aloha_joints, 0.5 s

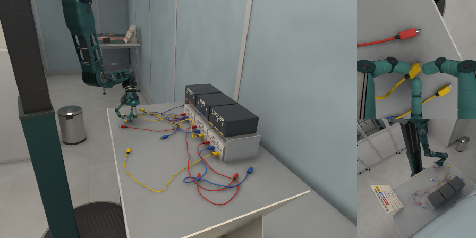R joints -39 4 81 -29 -111 -73, 287 129 19, -25 0 -97, -21 98 5, 23, tips 0 -21 136, 17 10 135, -17 10 135. Torso joints 827. Base. Camera -112 -1034 596, 48 77 -42, 85 -52 3
[-0.673, 0.072, 1.412, -0.514, -1.942, -1.281, 0.16, 0.000, -0.021, 0.136, 0.017, 0.010, 0.135, -0.017, 0.010, 0.135, 0.827, 0.000, 0.000, 0.000]

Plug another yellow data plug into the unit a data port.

[-0.768, 0.024, 1.456, -0.600, -1.945, -1.125, 0.18, 0.000, -0.022, 0.136, 0.018, 0.010, 0.136, -0.019, 0.011, 0.137, 0.827, 0.000, 0.000, 0.000]
